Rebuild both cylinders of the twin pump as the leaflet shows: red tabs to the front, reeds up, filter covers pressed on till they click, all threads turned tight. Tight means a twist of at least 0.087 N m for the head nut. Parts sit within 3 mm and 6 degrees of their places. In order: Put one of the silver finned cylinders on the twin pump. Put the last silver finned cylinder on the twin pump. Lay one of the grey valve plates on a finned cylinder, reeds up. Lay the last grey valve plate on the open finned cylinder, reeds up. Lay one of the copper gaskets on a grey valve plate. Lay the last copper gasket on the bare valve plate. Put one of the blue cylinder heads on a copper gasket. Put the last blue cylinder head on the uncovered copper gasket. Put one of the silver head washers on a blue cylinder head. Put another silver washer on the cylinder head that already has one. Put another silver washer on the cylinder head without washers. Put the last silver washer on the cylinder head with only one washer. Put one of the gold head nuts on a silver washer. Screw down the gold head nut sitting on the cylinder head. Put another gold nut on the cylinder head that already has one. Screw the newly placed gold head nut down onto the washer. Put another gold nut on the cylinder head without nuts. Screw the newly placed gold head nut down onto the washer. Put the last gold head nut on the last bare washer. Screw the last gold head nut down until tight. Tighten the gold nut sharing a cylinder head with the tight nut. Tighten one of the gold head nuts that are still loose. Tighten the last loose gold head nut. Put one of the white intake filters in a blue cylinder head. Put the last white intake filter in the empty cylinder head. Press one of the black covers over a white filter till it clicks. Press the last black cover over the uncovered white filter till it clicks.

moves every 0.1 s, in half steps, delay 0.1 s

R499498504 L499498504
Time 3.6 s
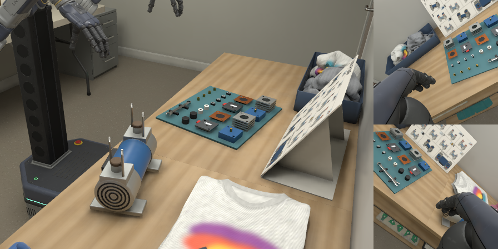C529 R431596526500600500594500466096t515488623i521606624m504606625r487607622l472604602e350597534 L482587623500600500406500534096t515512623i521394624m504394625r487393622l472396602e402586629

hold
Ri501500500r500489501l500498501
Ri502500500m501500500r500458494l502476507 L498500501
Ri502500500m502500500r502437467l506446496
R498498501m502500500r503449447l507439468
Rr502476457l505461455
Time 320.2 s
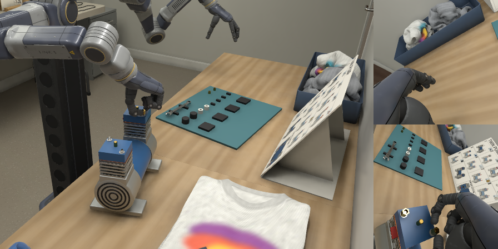C529 R479615461500600501581500558002t508535606i528558608m507544570r490541562l478540556e384572454 L543616645500600500401500516096t515512623i521394624m504394625r487393622l472396602e468620671

Rt505507498i495492497
Rt505505499i496494498
Rt505504499
Rt506504498i498496498
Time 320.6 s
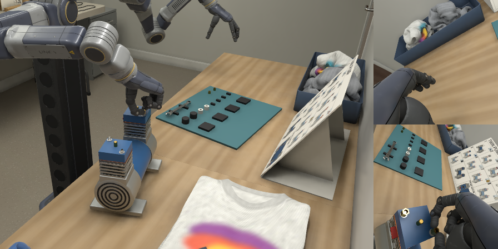C529 R479615461500600501581499558000t510538606i525554608m507544570r490541562l478540556e384572454 L543616645500600500401500516096t515512623i521394624m504394625r487393622l472396602e468620671

Rt506504498i497496498
Rt506504497i496496497
Rt506504497i496496497
Rt506505497i497496497
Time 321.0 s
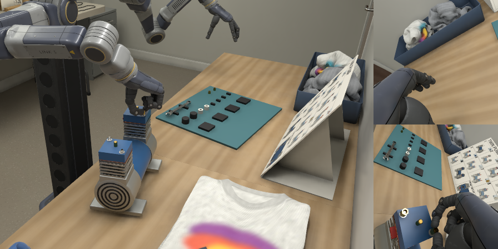C529 R479615461500600501581500559000t513536607i522556608m507544570r490541562l478540556e384572454 L543616645500600500401500516096t515512623i521394624m504394625r487393622l472396602e468620671

Rt505505497
Rt505506497
Rt502499500i499501500
Rt502498500i499504500
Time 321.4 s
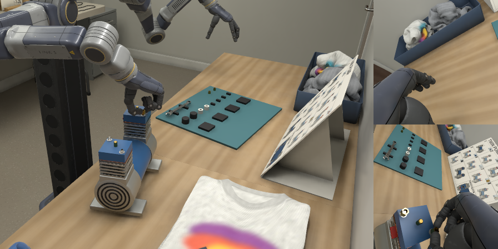C529 R479615461500600501581499558000t518535606i519556608m507544570r490541562l478540556e384572454 L543616645500600500401500516096t515512623i521394624m504394625r487393622l472396602e468620671

Rt501497500i499506500
Rt499498500i502504500
Rt494500500i506501500
Rt490501500i508498500
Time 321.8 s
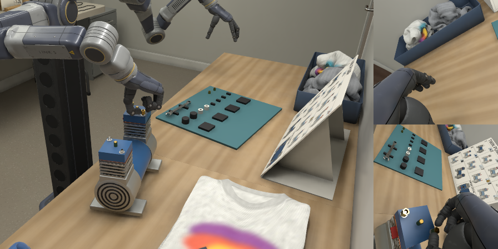C529 R478615461500600501581500558006t518532606i519561608m507544570r490541562l478540556e384572454 L543616645500600500401500516096t515512623i521394624m504394625r487393622l472396602e468620671

Rt490502500i508496500
Rt495503500i504495500
Rt500506499i499494499
Rt505508498i496493497
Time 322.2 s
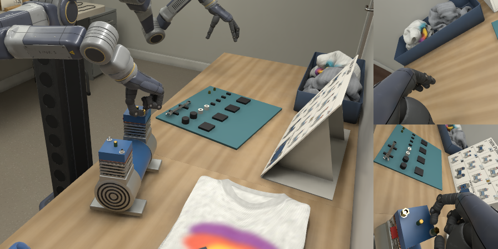C529 R479615461500600501581500558001t508535606i528557608m507544570r490541562l478540556e384572454 L543616645500600500401500516096t515512623i521394624m504394625r487393622l472396602e468620671

Rt505507498i495493497
Rt505504499i497496498
Rt506504499
Rt506504498i497496498
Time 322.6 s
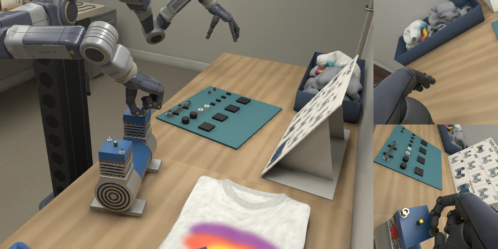C529 R479615461500600501581499558000t510538606i525554608m507544570r490541562l478540556e384572454 L543616645500600500401500516096t515512623i521394624m504394625r487393622l472396602e468620671

Rt506504497i497496497
Rt506504497i496496497
Rt506505497
Rt506505497i497496497
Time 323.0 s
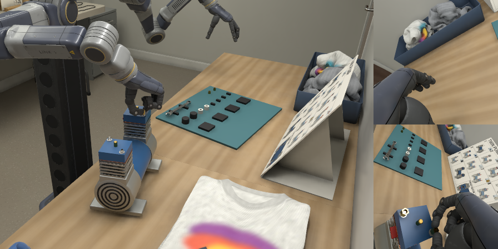C529 R479615461500600501581500559000t515536606i521556608m507544570r490541562l478540556e384572454 L543616645500600500401500516096t515512623i521394624m504394625r487393622l472396602e468620671

hold
Rt504506497
Rt501499500i499503500
Rt501497499i499505500
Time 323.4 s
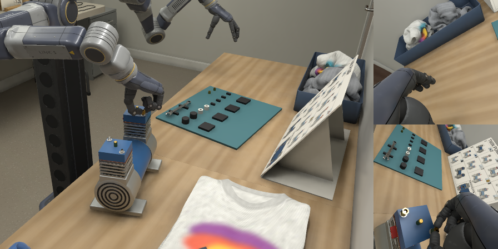C529 R479615461500600501581499558000t518535606i519556608m507544570r490541562l478540556e384572454 L543616645500600500401500516096t515512623i521394624m504394625r487393622l472396602e468620671

Rt500497499i501505500
Rt496498500i504503500
Rt492500500i508499500
Rt490502501i509497500
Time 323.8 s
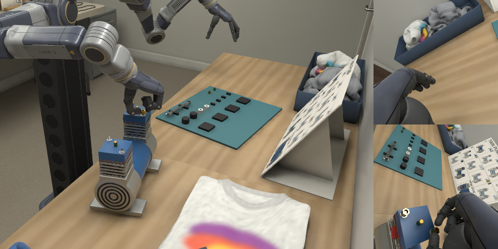C529 R479615461500600501581499558006t516532606i521561608m507544570r490541562l478540556e384572454 L543616645500600500401500516096t515512623i521394624m504394625r487393622l472396602e468620671

Rt493503500i506496500
Rt498505500i501495499
Rt503507498i496493498
Rt506508498i495492497
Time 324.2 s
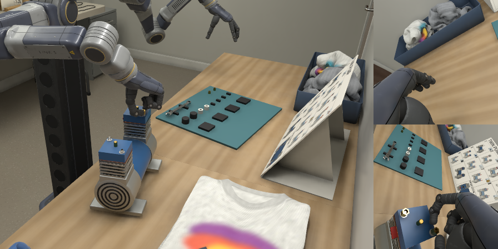C529 R479615461500600501581500558000t509538606i527555607m507544570r490541562l478540556e384572454 L543616645500600500401500516096t515512623i521394624m504394625r487393622l472396602e468620671

Rt505505499i496495498
Rt505504499
Rt506503498i497496498
Ri497496498
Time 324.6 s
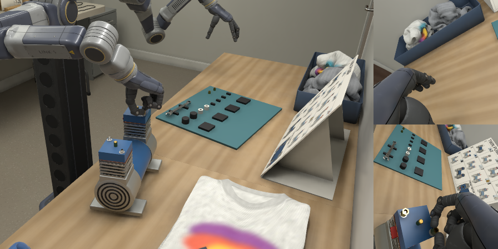C529 R479615461500600501581499558000t510538607i525555608m507544570r490541562l478540556e384572454 L543616645500600500401500516096t515512623i521394624m504394625r487393622l472396602e468620671

Rt507504497i497496497
Ri497496497
Rt506505497i497496497
hold
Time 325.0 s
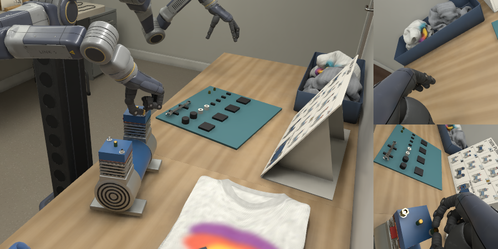C529 R479615461500600501581500558000t515536606i521556608m507544570r490541562l478540556e384572454 L543616645500600500401500516096t515512623i521394624m504394625r487393622l472396602e468620671

Rt505506497
Rt502504498i500496498
Rt502501499i500501499
Rt501498500i499505500
